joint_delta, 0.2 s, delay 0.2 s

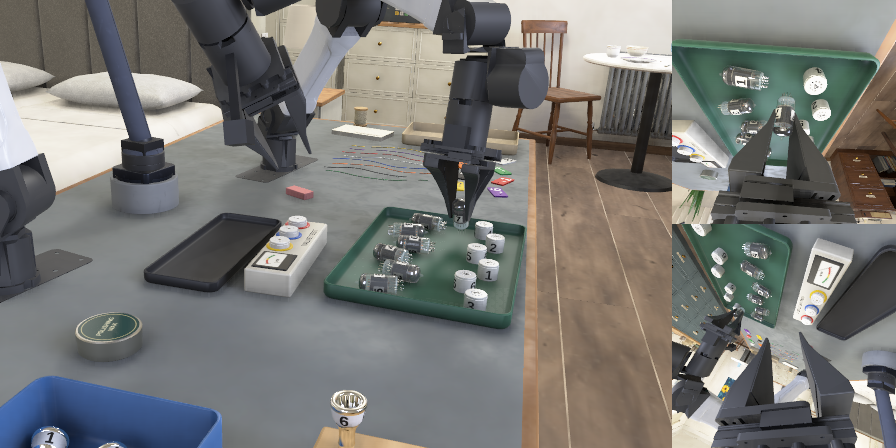R joints 22 -14 113 57 60 -98, 333 -139 161, 13 60 -79, -77 -44 -46, 38. L joints 26 41 64 69 78 -63, 468 101 49, 0 -23 -97, 100 0 0, 21. Camera 695 -771 344, -40 85 -34, 90 44 4

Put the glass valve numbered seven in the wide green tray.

R510282639479562420500 L500501513488500500490
